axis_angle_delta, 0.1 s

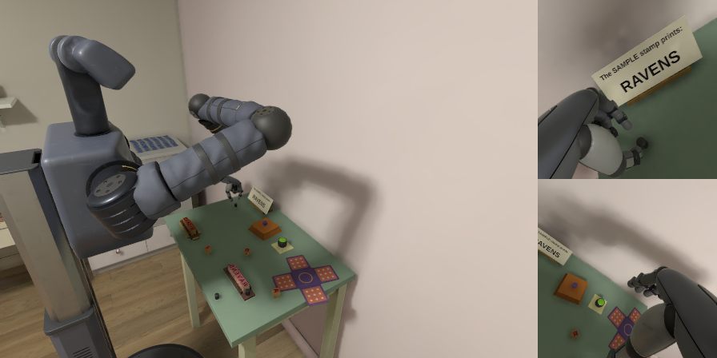R 438 57 417, 0 0 -100, 100 0 0, 96, tips 15 -12 123, 21 106 124, 4 106 125, -13 107 122, -28 104 102. L 598 394 48, 0 -14 -99, -100 0 0, 14, tips 15 -26 124, 16 -68 125, 7 -43 74, -10 -40 66, -21 -39 60. Base. Camera 42 -777 795, 49 75 -44, 84 -54 2

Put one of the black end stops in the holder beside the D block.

right position: 0.0 0.0 0.0
left position: -0.1 -0.1 -1.2; thumb: 0.0 0.0 0.0; index: 0.0 0.0 0.0; middle: 0.0 0.0 0.0; ring: 0.0 0.0 0.0; little: 0.0 0.0 -0.1
base: 0.0 0.0 0.0
